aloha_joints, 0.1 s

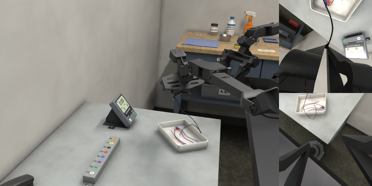R joints 37 -30 130 8 46 164, 297 -267 1031, 39 42 -82, 75 -66 2, 66. L joints 51 43 44 7 49 -5, 485 -74 1004, 37 -59 -72, 81 58 -5, 5. Camera 350 1075 1440, 21 -91 -36, -97 -24 4
[0.882, 0.756, 0.770, 0.117, 0.852, -0.094, 0.08, 0.642, -0.521, 2.265, 0.142, 0.805, 2.862, 1.00]

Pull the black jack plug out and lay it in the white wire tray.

[0.869, 0.708, 0.763, 0.137, 0.850, -0.115, 0.00, 0.642, -0.521, 2.265, 0.142, 0.805, 2.862, 1.00]
